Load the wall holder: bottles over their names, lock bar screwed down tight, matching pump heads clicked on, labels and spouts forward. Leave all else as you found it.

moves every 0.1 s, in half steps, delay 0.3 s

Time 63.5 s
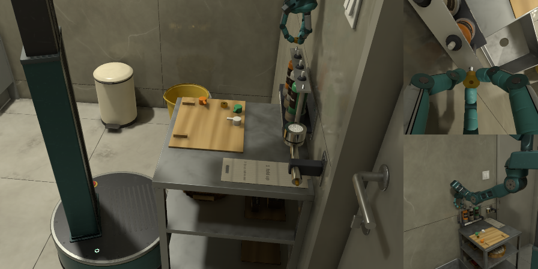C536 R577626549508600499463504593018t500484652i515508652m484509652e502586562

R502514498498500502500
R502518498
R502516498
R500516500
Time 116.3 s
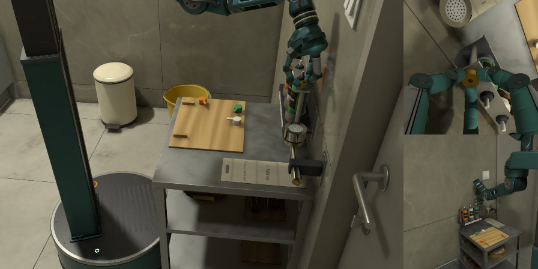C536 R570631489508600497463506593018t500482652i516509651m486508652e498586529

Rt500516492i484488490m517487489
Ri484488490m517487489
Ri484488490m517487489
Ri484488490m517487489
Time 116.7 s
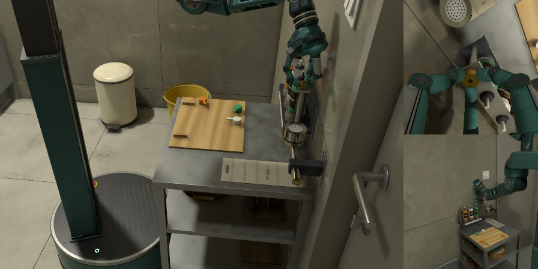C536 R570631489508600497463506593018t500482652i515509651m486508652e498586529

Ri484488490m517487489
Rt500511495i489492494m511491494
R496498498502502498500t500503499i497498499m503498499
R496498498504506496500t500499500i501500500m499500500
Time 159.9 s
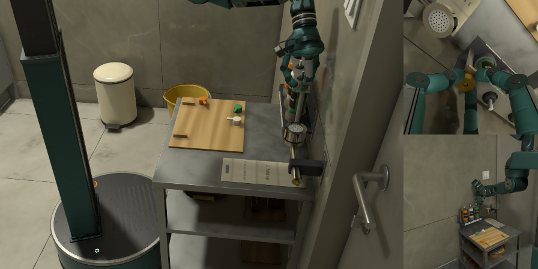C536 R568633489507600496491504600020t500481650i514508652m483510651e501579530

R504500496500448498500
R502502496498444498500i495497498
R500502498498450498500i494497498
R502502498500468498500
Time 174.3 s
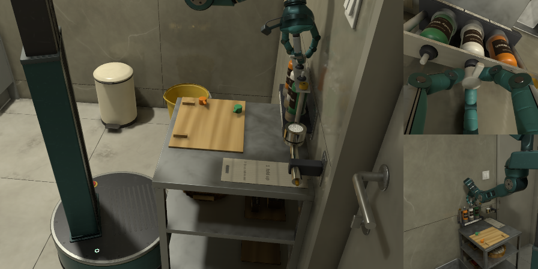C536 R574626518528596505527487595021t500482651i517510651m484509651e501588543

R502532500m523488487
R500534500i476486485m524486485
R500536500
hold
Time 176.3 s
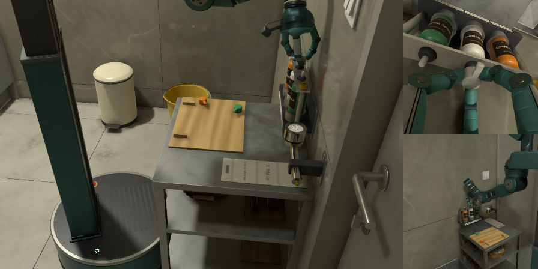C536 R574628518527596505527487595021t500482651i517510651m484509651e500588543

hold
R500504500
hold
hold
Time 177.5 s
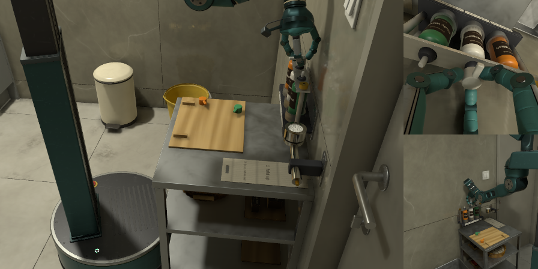C536 R574628518528596505527487595026t500480652i519511652m481511651e500588543

Rt500495501i504502501m495503501
Rt500497501
R500494500500500496500
R500486500499500486500
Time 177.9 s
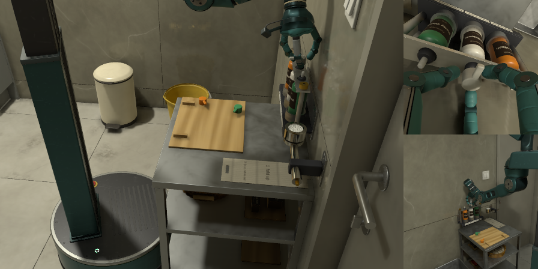C536 R574628518527596505527487595037t500473652i524514652m477513652e500588543

R492480503496498478500
R478482506492492477500
R459496514484484477500
R428520523476470482500
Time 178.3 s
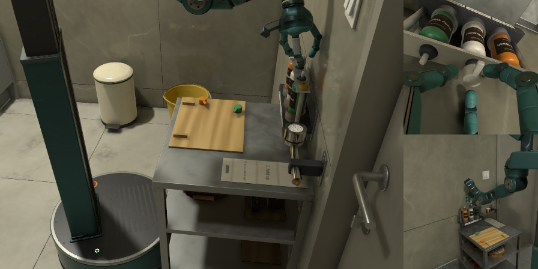C536 R574627518532595504527487595041t500471652i525514653m475514652e499591543

R407542533471456489500
R403562539472446497500
R411578542478442502500
R426590543487440507500
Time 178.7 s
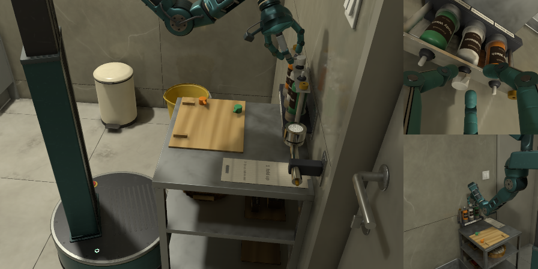C536 R563628522547588499508497600041t500471652i525514653m475514652e486609547

R437598538495438514500
R451602531506440522500
R460600524515446527500
R468596519519450530500
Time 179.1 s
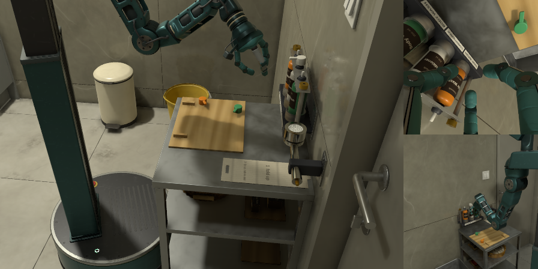C536 R545645531544590506465511593041t500471652i525514653m475514652e459627552

R473582517517456529500
R483556512512470519500
R489534507507482511500
R494514503
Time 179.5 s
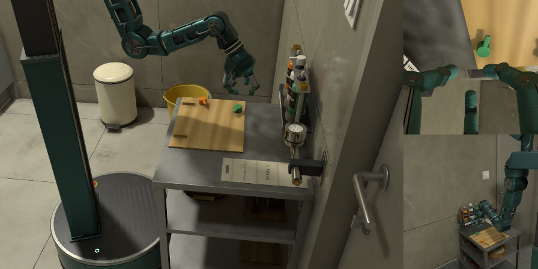C536 R536666537518594529431491572041t500471652i525514653m475514652e452630550

hold
hold
hold
R500516500t500501500i499500500
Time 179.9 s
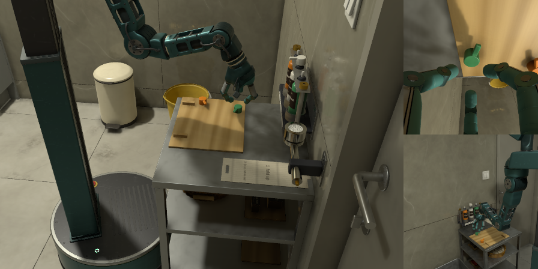C536 R533673538507593535424483563041t500471652i525514653m475514652e454629548

R498532502502500500500t500504499i495497499m504497499
R498540502t500502500i498499500m502499500
R500540500t500502499i497498499m503498499
R500534500t500503499i497498499m504498499
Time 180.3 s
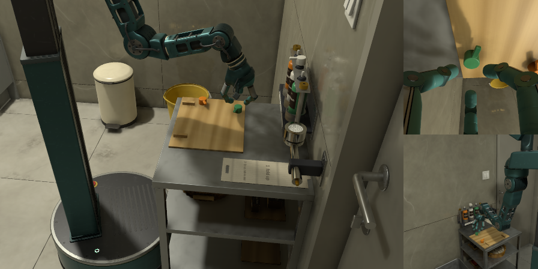C536 R533674538507594535424483563040t500471652i525514653m475514652e454629548

R500524500t500500501i501500500m500500501
R500512500
Rt500499501i502501501m498501501
Rt500499500
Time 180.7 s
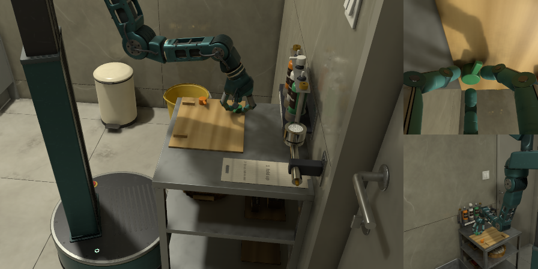C536 R533683539507593536424482563032t500475651i520512652m479512652e452629548

hold
Rt500503500i498499500m503498500
Rt500504500i496498500m505497500
Rt500505500i496498500
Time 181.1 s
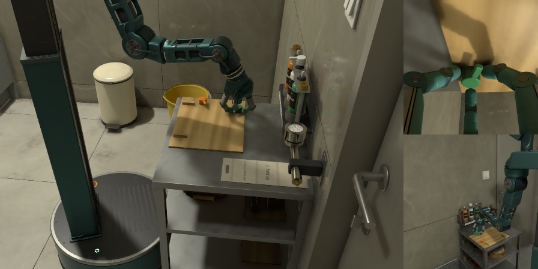C536 R533684539508593535424482563035t500475652i522513652m478513653e452629548

Rt500505500i496497500m505497500
Rt500505500i496497500m503499500
Rt500504498i494497497m507496497
Rt500511494i484491491m517490490
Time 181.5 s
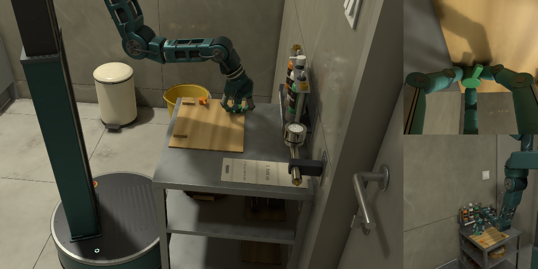C536 R533684539507593535424482563027t500479652i519511653m481511653e452629549

Rt500519489i476486484m526485483
R500498500t500520489i474485483m526485482
R500484500i475486484m525486484
R502466498500502500500
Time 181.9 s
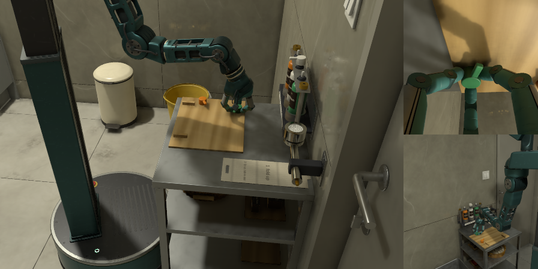C536 R533684539507593535424482563023t500480652i518510652m483510652e452629548

R511438487496514496500
R518414476493528493500
R525400466491538489500
R532398459489546487500
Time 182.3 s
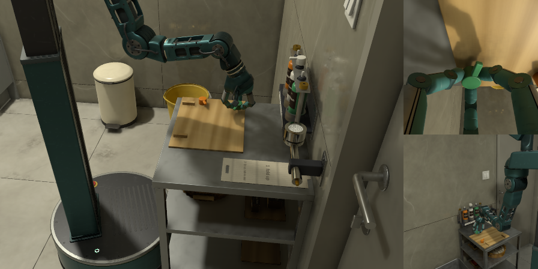C536 R533679538508593535425483564021t500481651i517510652m484509651e452629548

R536400455491550487500
R538402452493550489500
R540404450495550494500
R543406448498550498500
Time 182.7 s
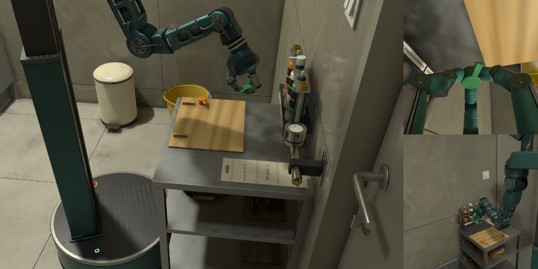C536 R539660531523594525443492582021t500481651i517510652m484509651e456628548

R551410445502550502500
R559418444507550505500
R567432444509548509500
R573444445511544513500
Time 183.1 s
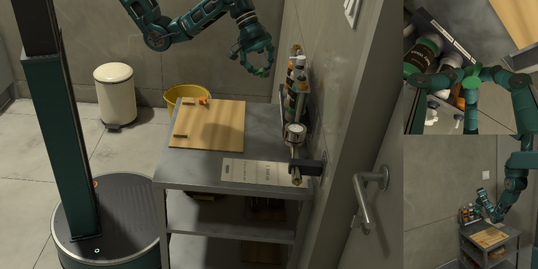C536 R549636518536593508482498598021t500481651i517510652m484509651e470621545

R570456451511538513500
R558468458511532511500i475485484m523487486
R542488474507522507500
R527504489502510504500
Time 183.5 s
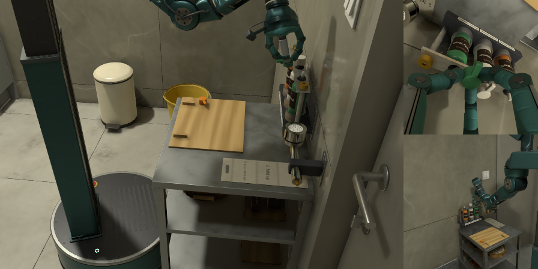C536 R562624507532595504514491599021t500481651i517510652m484509651e491601538

R514510499
hold
hold
R500500500
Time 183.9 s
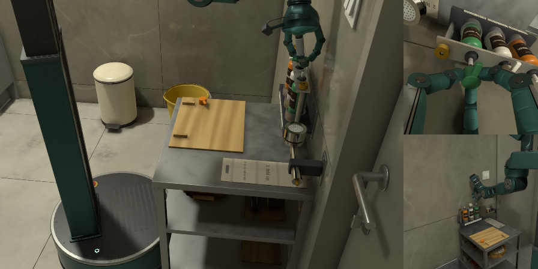C536 R571620501526596504531487594021t500481651i517510652m484509651e501582534

hold
hold
R498512500504500498500i475484484
R496526498506502497500i475484484
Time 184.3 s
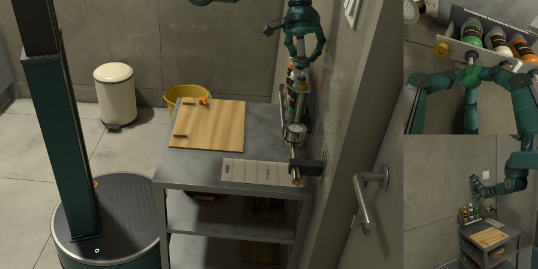C536 R572621501527596504531487594021t500481651i517510652m484509651e501581534

R496530496504502498500i475484484
R500524498i476484484
R500514500i476484484
Ri476484484
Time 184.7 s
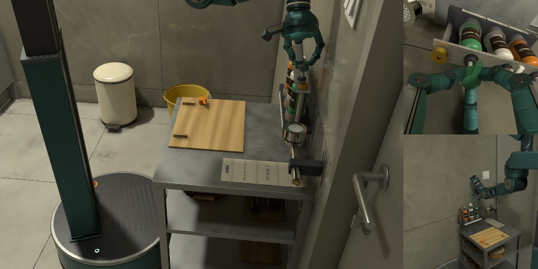C536 R572624501528596506532485594021t500481651i517510652m484509651e501583533

Ri476484484
Ri476484484
R498508500i476484483
R498512500i476484483
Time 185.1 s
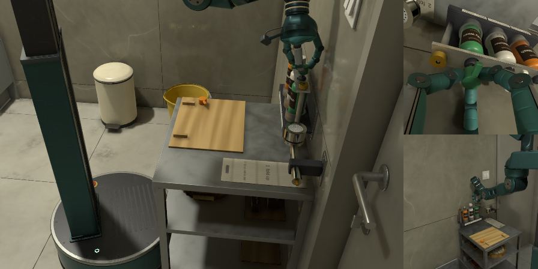C536 R572626501529596506531484594021t500481651i517510652m484509651e500584533

R498518500i476484483
R500524500i476484484
R500530500i476484484
R500532500t500519490i476484484
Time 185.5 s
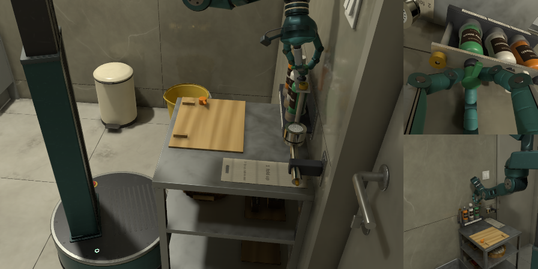C536 R572627501529595506531484594021t500481651i517510651m484509651e500585533

R500532500i476484484
R500534500i476484484
R500534500m525486484
R500536500
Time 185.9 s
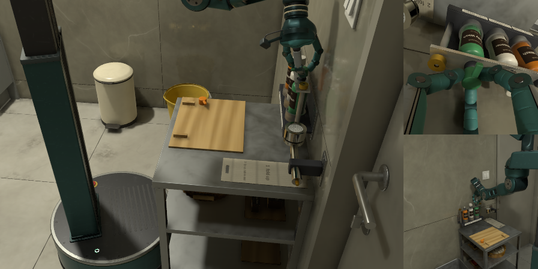C536 R572628501530595506531484594021t500482651i517510651m484509651e499585533

R500534500
R500526502
R500516502
R500506500
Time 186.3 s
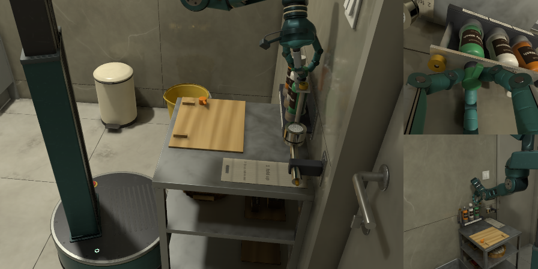C536 R572628501530595506531484594021t500482651i517510651m484509651e499585533

R500496500
R500492500
R500492500
R498492500
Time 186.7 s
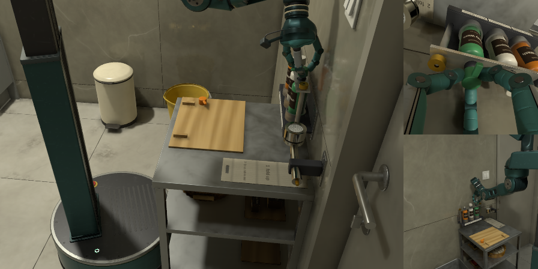C536 R572628501529596507531484594021t500481651i517510651m484509651e500585533

hold
R500502500
R500506500
R500506500
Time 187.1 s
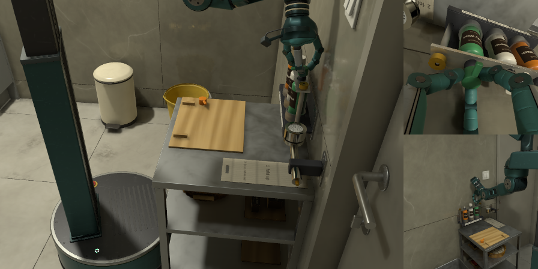C536 R572627501528596507531484594021t500481651i517510651m484509651e500585533

hold
hold
Rt500512495i485491492m515491492
Rt500502499i497498499m503498499
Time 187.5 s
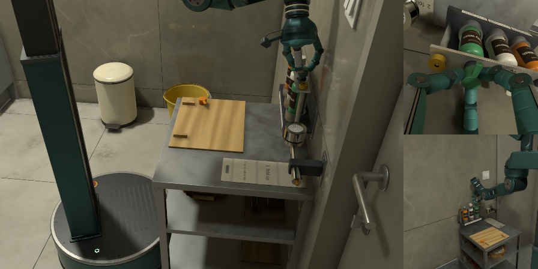C536 R572628501528596507531484594021t500481651i517510651m484509651e500585533

Rt500499500i501500500m499500500
Rt500499500i501501500m499501500
Rt500498500i501501500m499501500
Rt500498500i502501500m499501500
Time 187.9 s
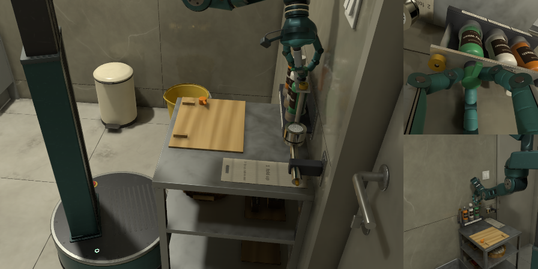C536 R572628501528596507531484594023t500480652i518510652m483510652e500585533

Rt500494500i505503500m494503500
Rt500494500i505503500m493504500
hold
Rt500497501i502501501m497502501
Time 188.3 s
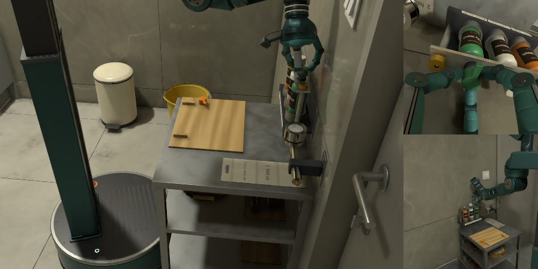C536 R572628501528596507531484594027t500478652i520511652m481511652e500585533

R500496500500500498500
R500488500499500490500
R496480502498498480500
R484476505494494476500
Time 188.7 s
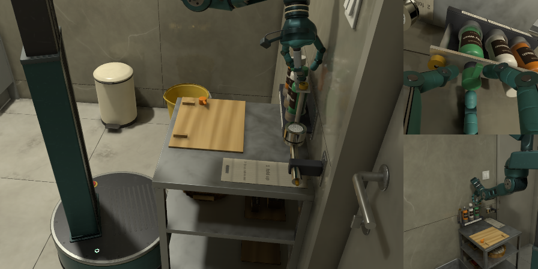C536 R572628501528596507531484594041t500472652i525514652m475515652e500585533

R467478515488488479500
R440488530479478486500
R418498544469468493500
R402504551465462495500
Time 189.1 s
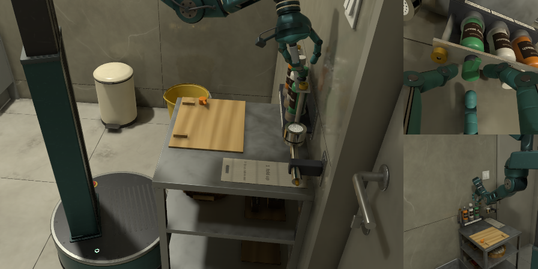C536 R570624501541591504526484595041t500471653i525514653m474515653e495594534

R397510556464458497500
R399524559466454499500
R405538563470452503500
R415552564476450504500
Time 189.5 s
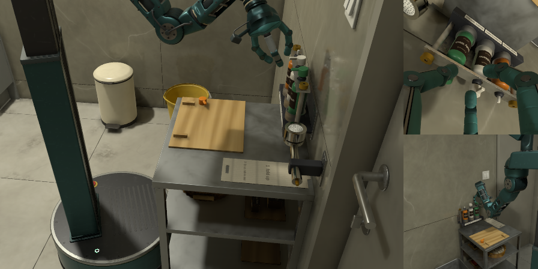C536 R552623511547588495502505600041t500471653i525514653m474515653e479614542

R426564565481452508500
R431572563485452511500
R433576562487450513500
R437578560489450515500
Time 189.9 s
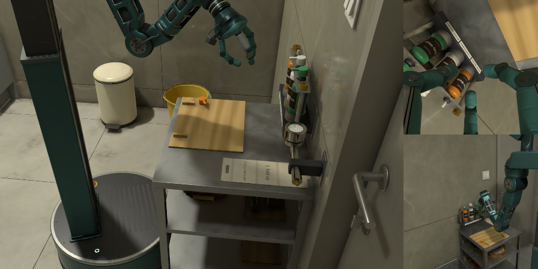C536 R534630522548587493471524593041t500471653i525514653m474515653e454629552

R441582556494450519500
R442586551496448524500
R446588549498450526500
R452582547498454526500
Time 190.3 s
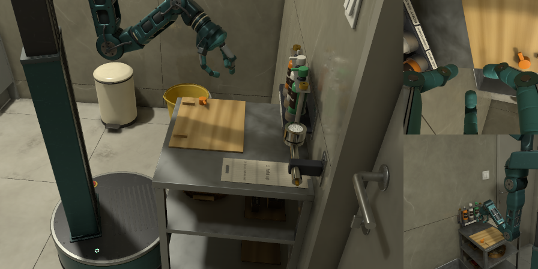C536 R518649538539592501434528570041t500471653i525514653m474515653e429634556

R459570540498460522500
R470548527499470516500
R483528516501482510500
R493512507
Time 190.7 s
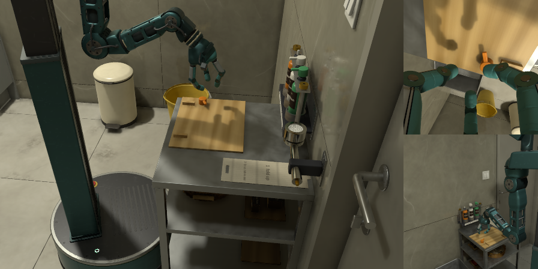C536 R506667549519598509410514541041t500471653i525514653m474515653e418634558

R498504500
hold
hold
hold
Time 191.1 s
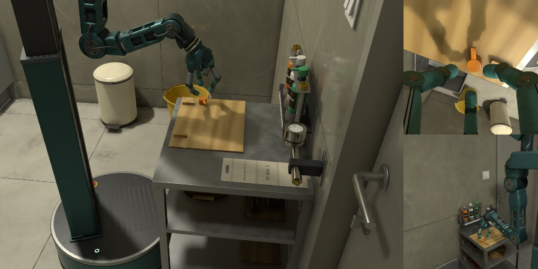C536 R503673552512599511405508530041t500471653i525514653m474515653e416633558

hold
R500498500
hold
hold
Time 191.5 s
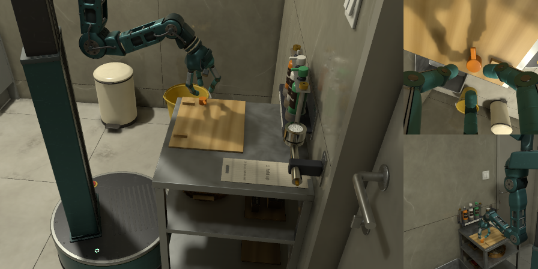C536 R503673552512599511405508530041t500471653i525514653m474515653e416633558

R500516500t500502500i499499500m501499500
R500532500498500500500t500503499i497498499m503498499
R500542500t500504498i495497498m505497498
R500542500t500501500i499499500m502499500
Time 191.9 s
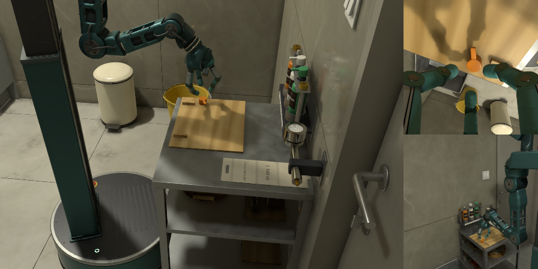C536 R503672552512599511405508530041t500471653i525514653m474515653e416633558

R500536500t500503499i497498499m503498499
R500524500t500502500
R500512500t500501500i499499500m501499500
Rt500498501i502501501m499501501
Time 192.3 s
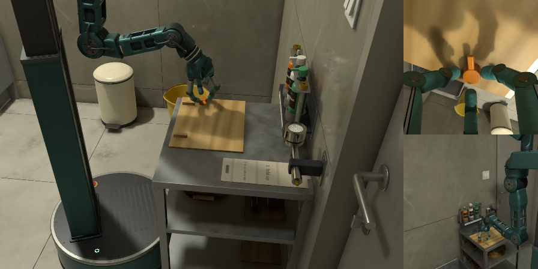C536 R503681552511599510405508530034t500474652i522512652m478513652e414633558

Rt500498501
hold
Rt500502500i498499500m502499500
Rt500505500i496498500m504498500
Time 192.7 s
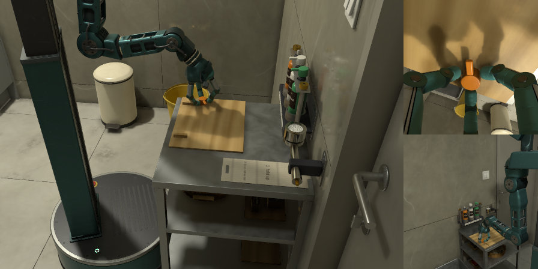C536 R503684552512599510405508530032t500475652i521512652m479512652e414633558

hold
Rt500505500i496498500m504498500
Rt500505500i496498500m504498500
Rt500501500i499500500m501500500
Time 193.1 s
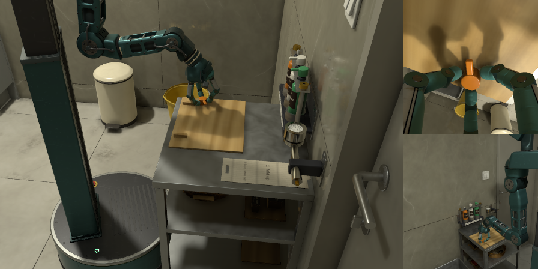C536 R503684552512599510405508530028t500477652i519511652m480511652e414633558

Rt500505498i493496497m507496497
Rt500509495i487493493m513493493
R500498500t500513494i483491491m517490491
R500484500m516491491
